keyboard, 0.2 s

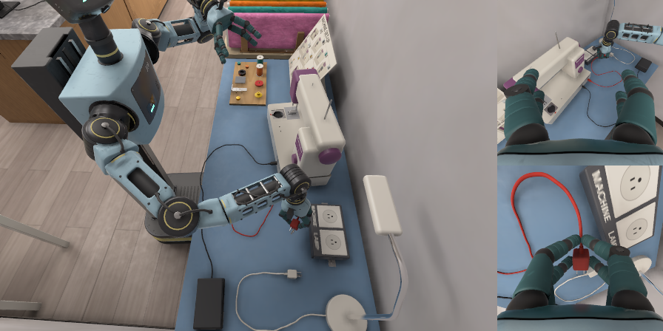R 148 770 276, 16 98 -14, 86 -21 -46, 0, tips 19 -6 132, 19 9 132, -19 18 131, -19 -16 131. L -35 419 708, 59 50 -63, -74 2 -67, 112, tips 19 66 131, 19 -66 131, -19 -66 131, -19 66 131. Base. Camera 867, -2 84 54, 100 2 0

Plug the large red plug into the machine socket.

R> d9 r16 w2 i2 e7 l10
